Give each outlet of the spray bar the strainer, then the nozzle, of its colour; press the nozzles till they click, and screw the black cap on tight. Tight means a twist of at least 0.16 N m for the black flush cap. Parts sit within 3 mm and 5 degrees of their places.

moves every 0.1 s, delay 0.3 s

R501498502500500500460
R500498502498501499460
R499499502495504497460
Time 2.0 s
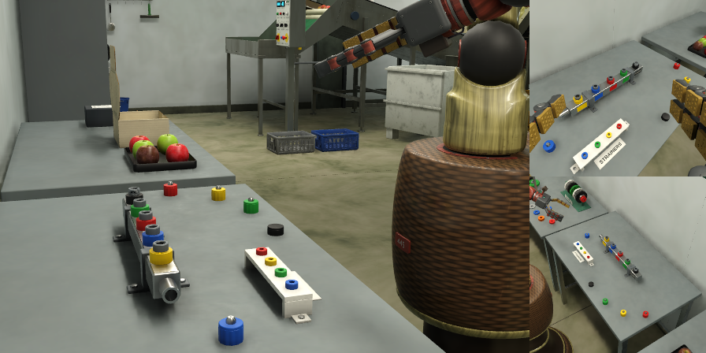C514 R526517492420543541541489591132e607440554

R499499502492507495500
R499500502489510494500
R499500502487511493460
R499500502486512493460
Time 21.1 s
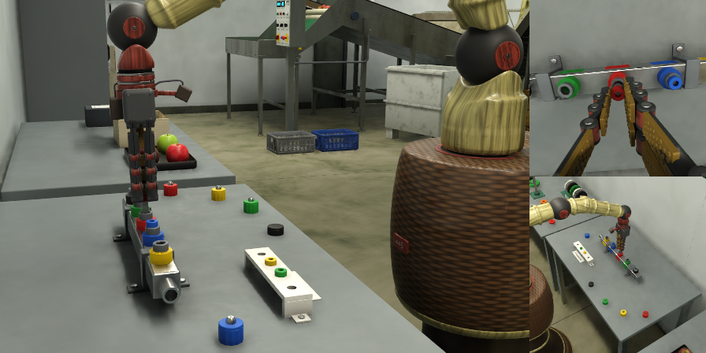C514 R447576527502600500527500404017e540465552

R501503501
hold
hold
R501500501500500500515
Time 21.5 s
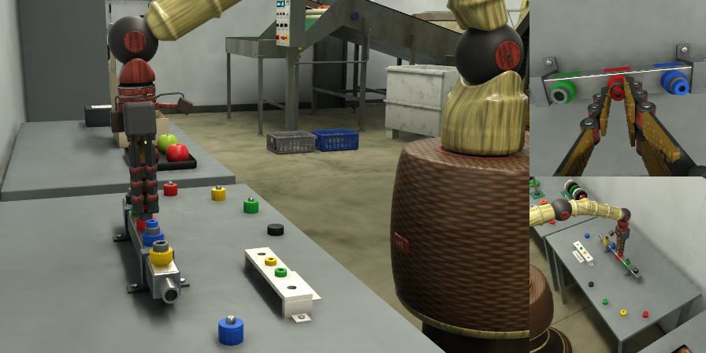C514 R447580527502600500527500404017e539467552

hold
hold
hold
hold
hold
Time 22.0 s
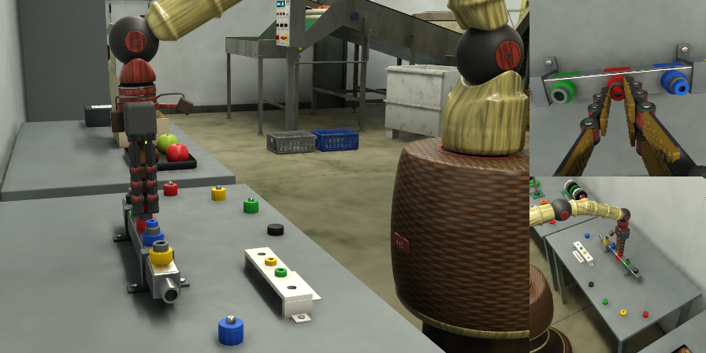C514 R447580527502600501527500404021e539468552

hold
hold
hold
R505489499
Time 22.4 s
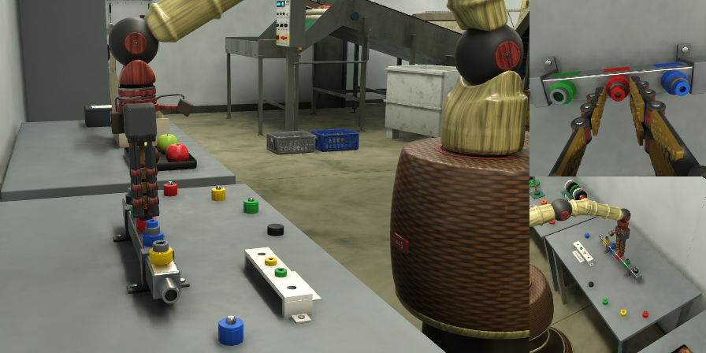C514 R447580527501600501527500404033e539467552

R512481496499499500500
R527480489499496500500
R543488482500494500500
R552495478500493500500
R552497477500493500500
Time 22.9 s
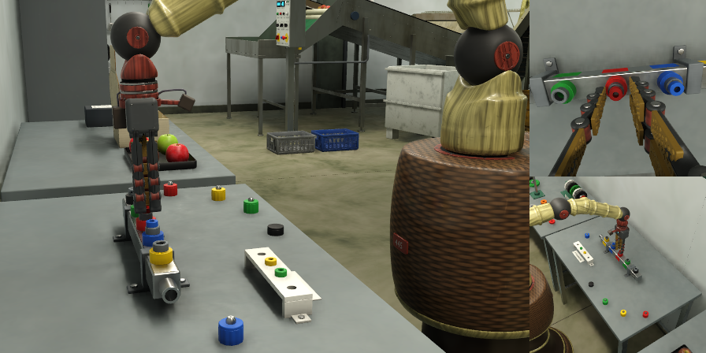C514 R450576526501600500528499404033e544462552

R551499477500492500500
R551500477500492500500
R552502478499492500500
R552505478499491499500
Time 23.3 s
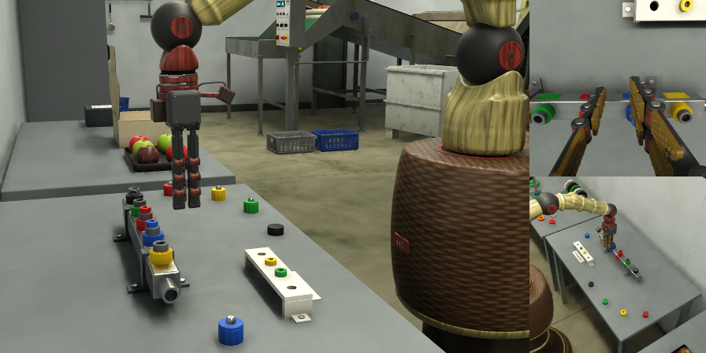C514 R470574516500600500537500407033e558454550

R549512479500491499500
R544518481500492499500
R531522487499494499500
R517521494
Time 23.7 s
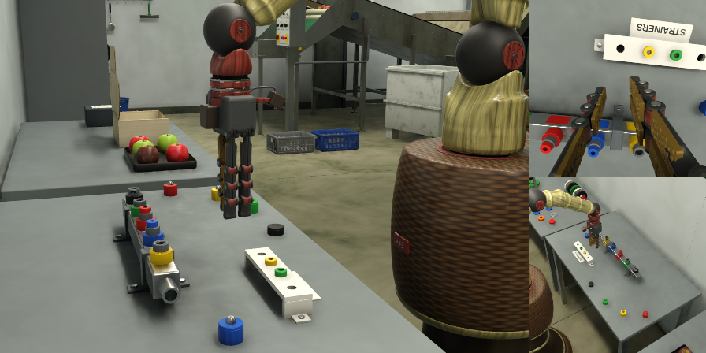C514 R491576506500600500548500413033e571450549

R506513499499499500500
Re501512500
R500498501
R501498501
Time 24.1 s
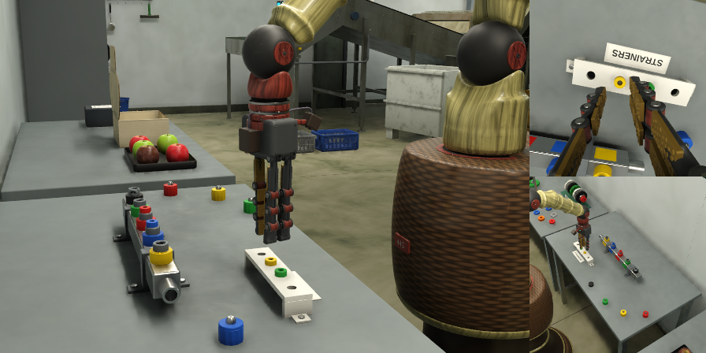C514 R502585501500600500554500416033e572452547

R501500501
R500507501
R500515501
R501520501
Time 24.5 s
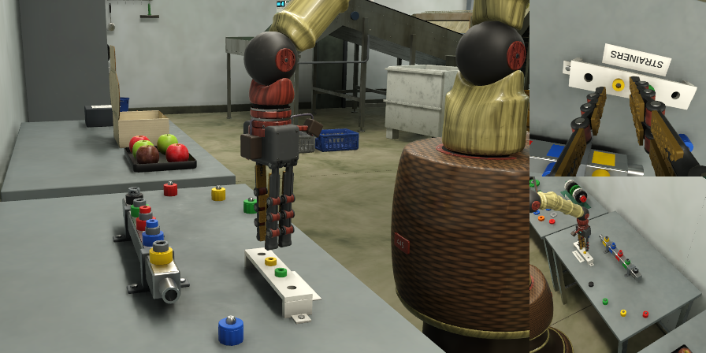C514 R502586501500600500555500416033e573453547

R500517500500499500500
R501510501
R501502501
hold
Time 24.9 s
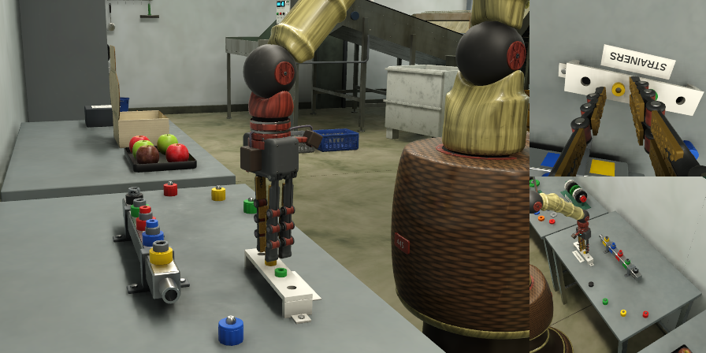C514 R502593501500600500555500416033e570457545

R501499501500500500481
hold
hold
Re502506501
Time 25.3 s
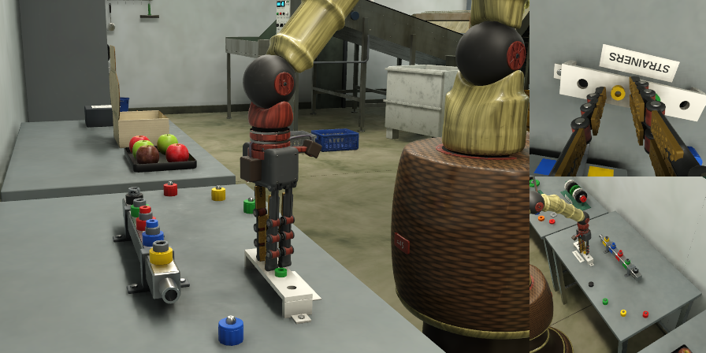C514 R502594501500600500555500417033e570457545

hold
hold
hold
hold
hold
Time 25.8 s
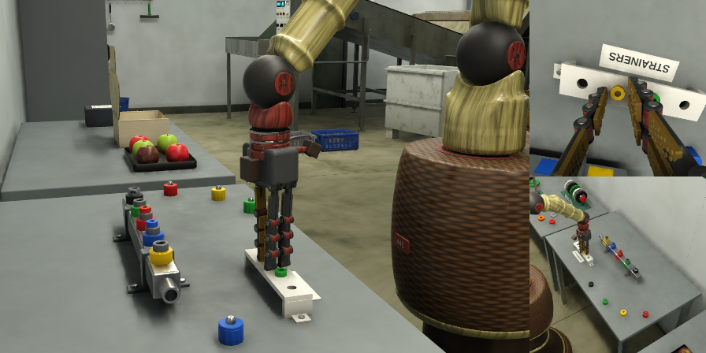C514 R502595501500600500555500417021e570458545

R501498501500500500493
R501498501500500500504
hold
hold
hold
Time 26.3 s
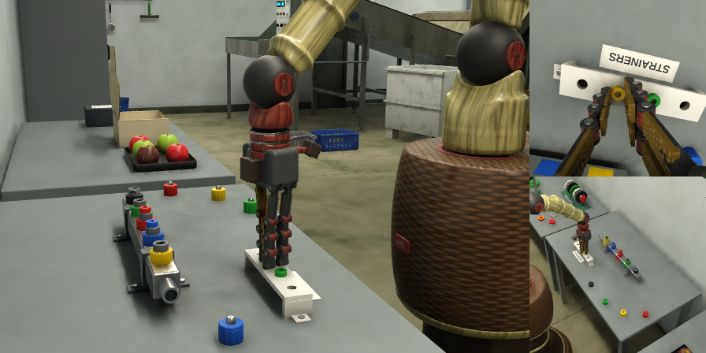C514 R502595501500600500555500417018e570458545

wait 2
R500491502
R500484502
R500479501
R501478501
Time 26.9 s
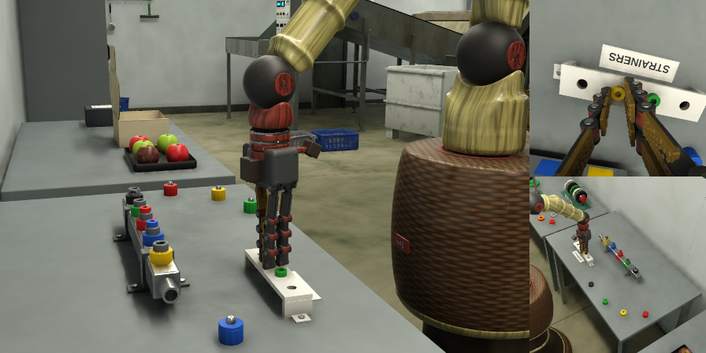C514 R502595501500600500555500417018e570458545

R498471500500501500500e506493504
R494462498e505490505
R484458495e498491500
R473459491500501500500e488495495
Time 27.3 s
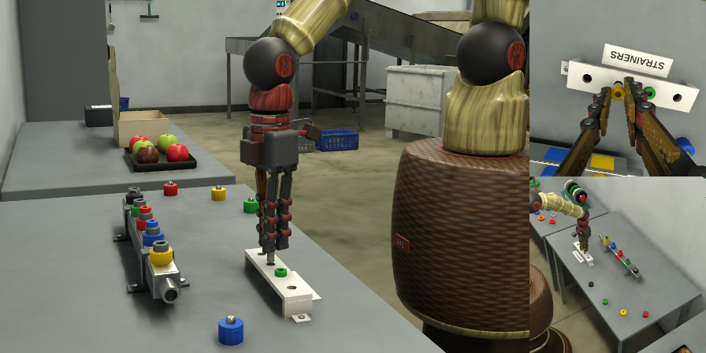C514 R502585501500600500555500416018e573453547

R463471488500502499500
R456481486500502500500
R452490485500502500500
R451494484500502501500
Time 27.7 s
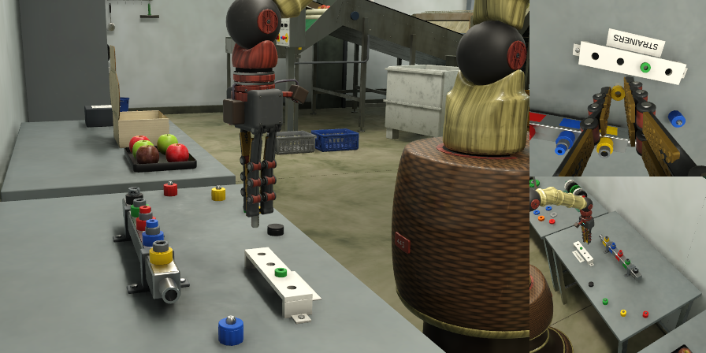C514 R494570498500600500554500416018e573450548

R453497484499502501500
R455498485499502502500
R464498489
R474498493500501501500
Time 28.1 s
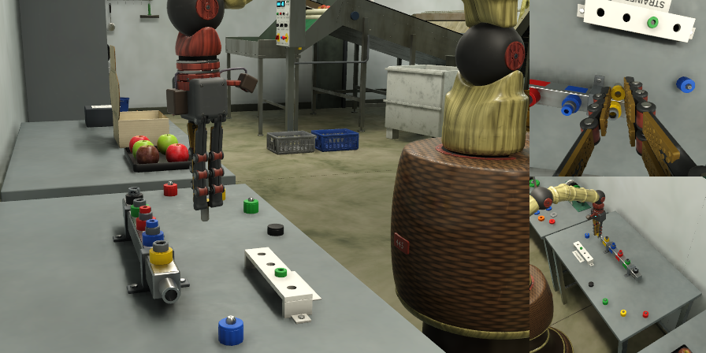C514 R474567491501600501551500414018e559455541

R488498497
R497498500
hold
hold
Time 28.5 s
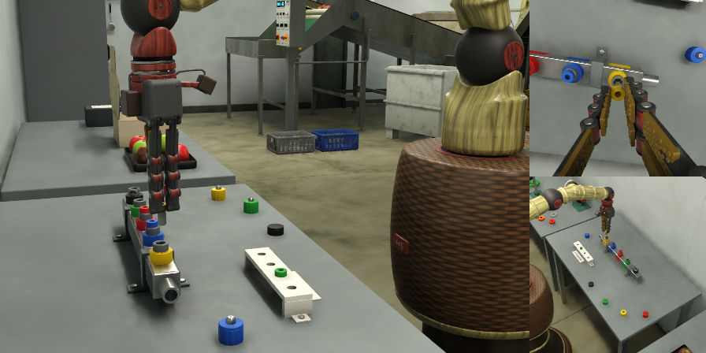C514 R459567486501600500550500413018e546463535

R501507501
R501515500
R501518501
R501514501
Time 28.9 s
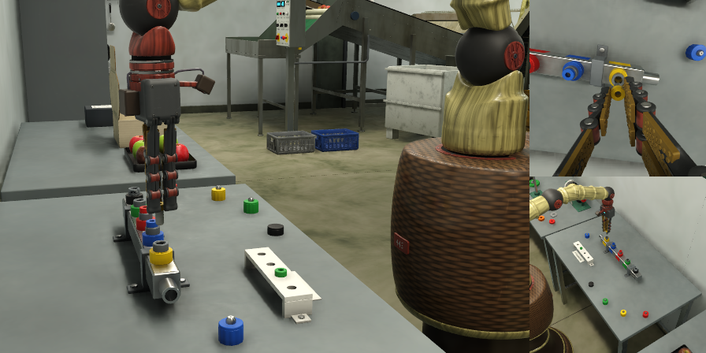C514 R459568486500600500550500413018e546463535

R502512502
R502513502
R501512501
R501511501
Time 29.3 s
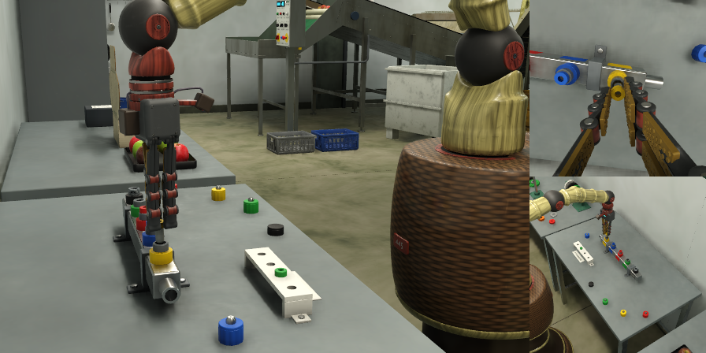C514 R460575486501600500550500413018e545466534

R500506501
Re498509499
hold
hold
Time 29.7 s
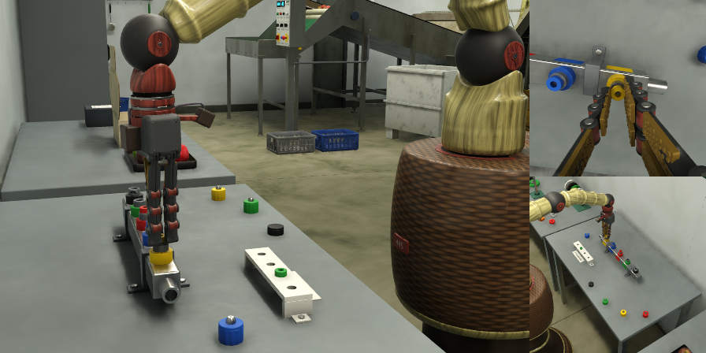C514 R460580486501600500550500413018e544468534

R501499501500500500514
hold
hold
hold
hold
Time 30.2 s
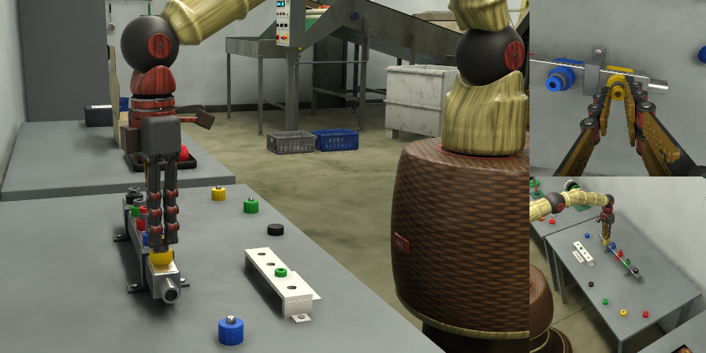C514 R460580486500600500550500413018e544469534

hold
hold
hold
R506491502
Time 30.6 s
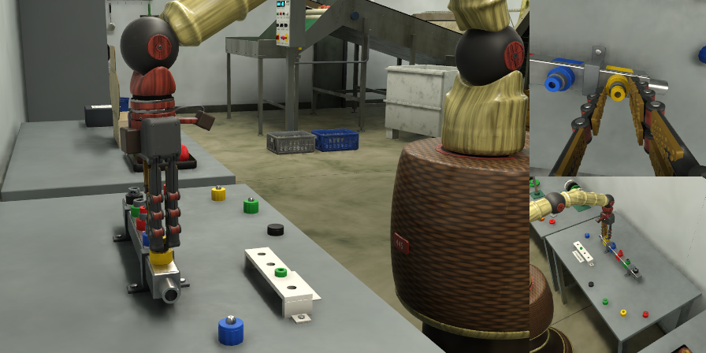C514 R460581486500600500550500413032e544469534

R514485502
R529485503499498501500
R544492505500496500500
R553497505500495500500
R554498504500495500500
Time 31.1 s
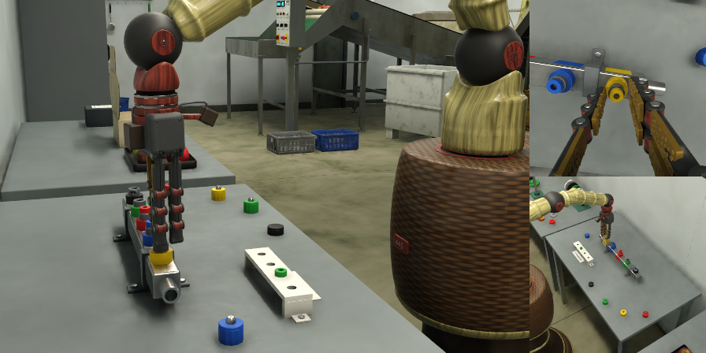C514 R463577486500600500550500413032e549464535

R553500504500495499500
R553503505500495499500
R550509505500495499500
R546515504500495499500
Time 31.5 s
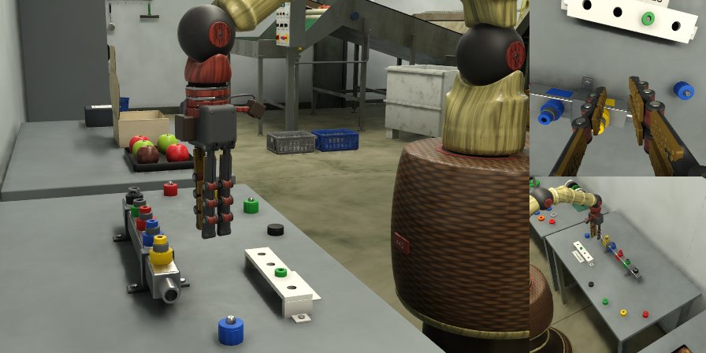C514 R484576488499600500556500417032e564455540

R532519503
R517519502500498499500
R506512502
R501503501
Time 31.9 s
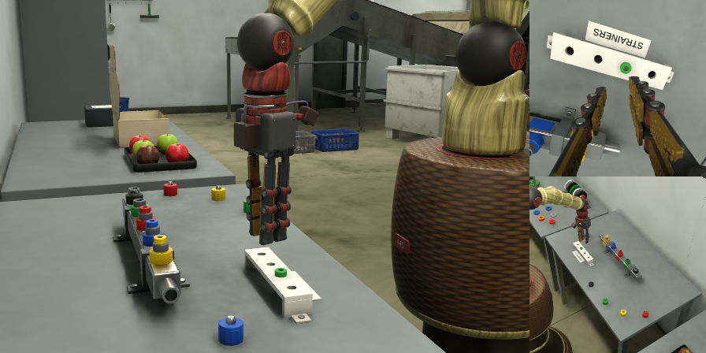C514 R504581489499600500561500421032e573452542

hold
hold
R501506501
R500515501
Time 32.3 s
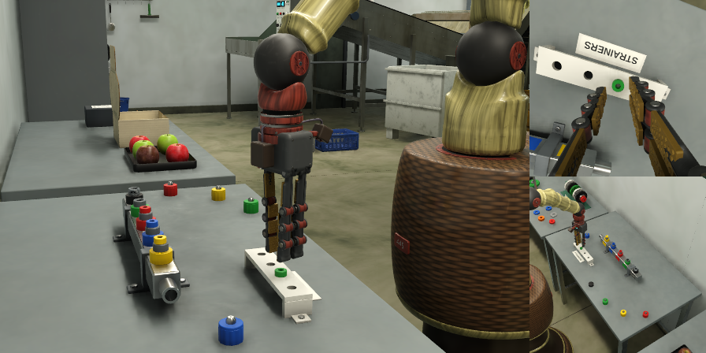C514 R506586489500600500562500422032e573453541

R500520501
R500517501
R501510501
hold
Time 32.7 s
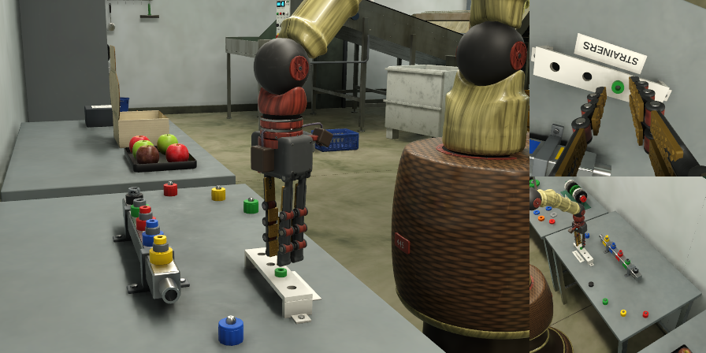C514 R506590489500600500562500422032e571456540

hold
R501498501500500500481
hold
hold
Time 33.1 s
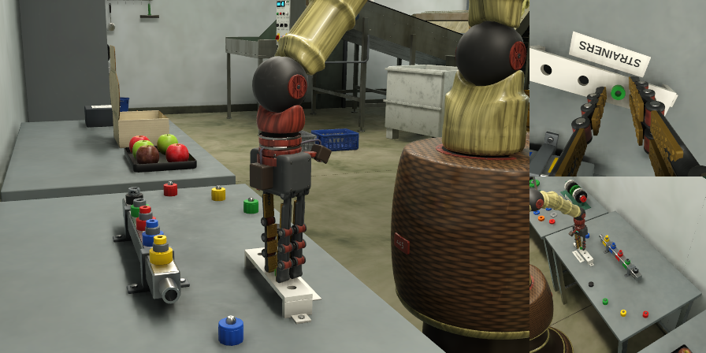C514 R506594489500600500562500422032e570457539

hold
hold
hold
hold
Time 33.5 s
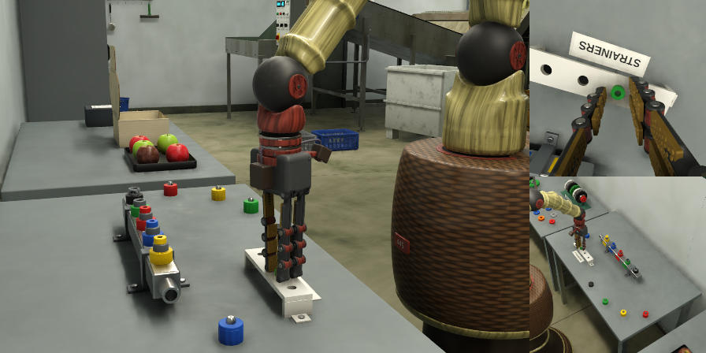C514 R506594489500600500562500422032e570457539

hold
hold
R501499501500500500493
R501499502500500500504
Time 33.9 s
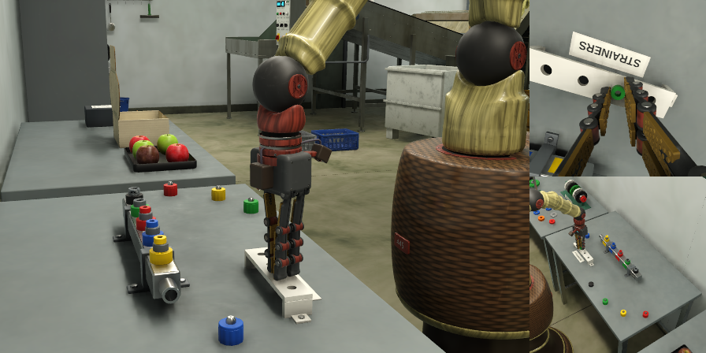C514 R506594489500600500562500422018e570457539

hold
hold
Re504510503
Re504510503
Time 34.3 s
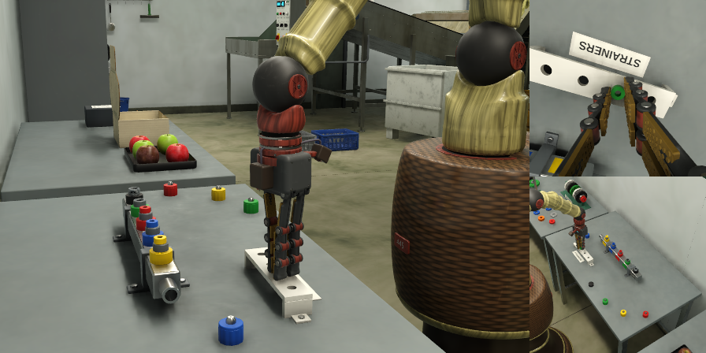C514 R506594489500600500562500422018e570457539

hold
hold
hold
hold
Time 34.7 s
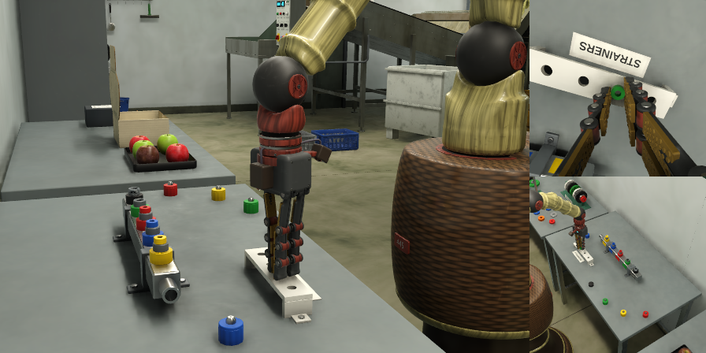C514 R506594489500600500562500422018e571459540

R501491501
R501484501
R500477501
R500474502
R496466505500501500500e505490507
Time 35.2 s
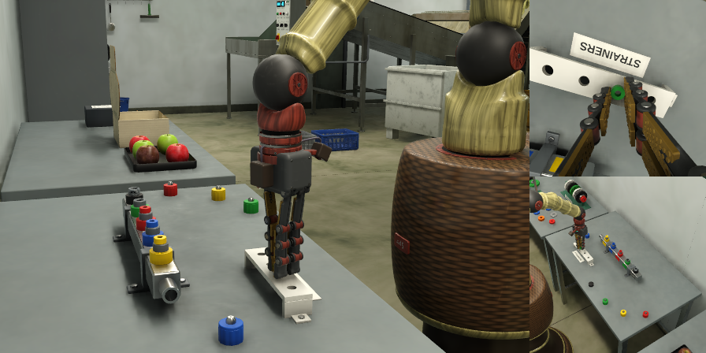C514 R506592489500600500562500422018e572457541

R491459510500503500500e505488510
R480458518500506500500e500489511
R471463526500508500500e493492510
R464475533500510499500
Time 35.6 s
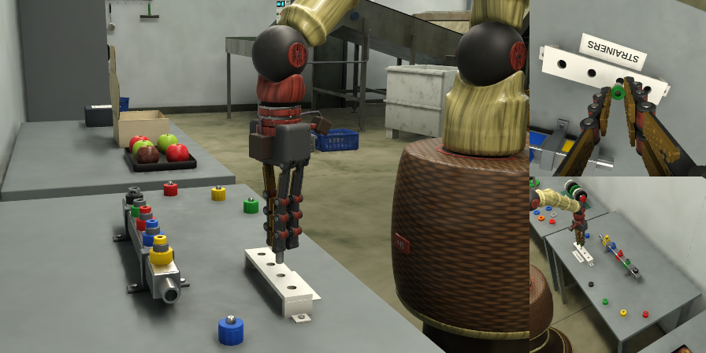C514 R504579491500600500561500421018e575452545

R460484536501511500500
R459491538501511500500
R459495538501510501500
R459497539500510501500
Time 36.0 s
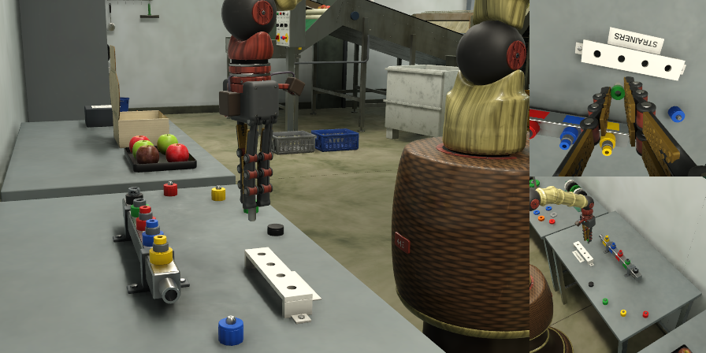C514 R490568503501600499550499413018e571450549

R459498539501510501500
R459499538501510501500
R459499538501509501500
R459499538500509501500
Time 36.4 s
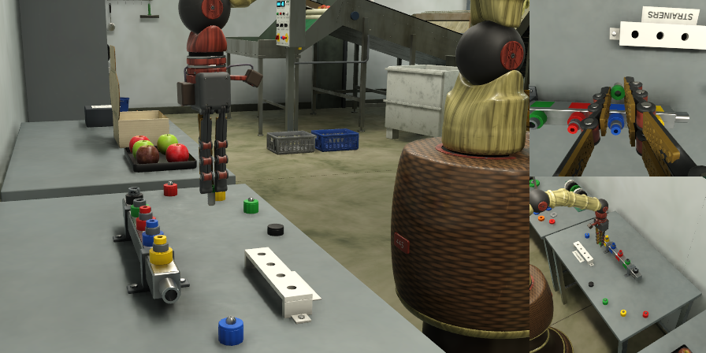C514 R475567517501600499538499408018e564451552

R459498538500509501500
R459498538500508501500
R461498536500507501500
R469499529501506501500
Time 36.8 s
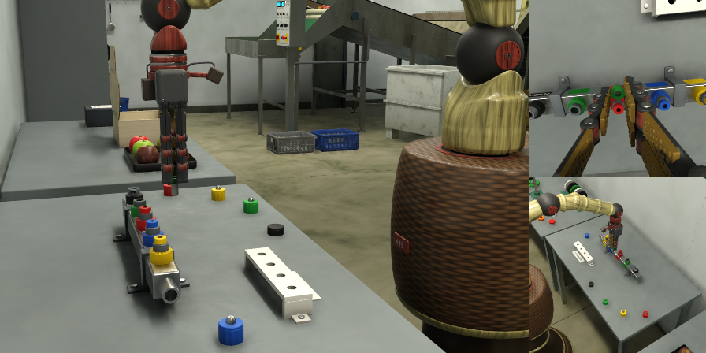C514 R455567534501600500524499403018e549456557

R478499521501504501500
R489498511
R497497504500501501500
R501497500
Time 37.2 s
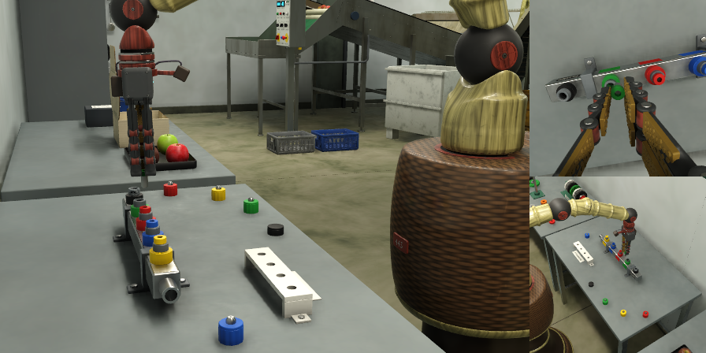C514 R441567547501600500515500401018e539461561

hold
hold
hold
hold
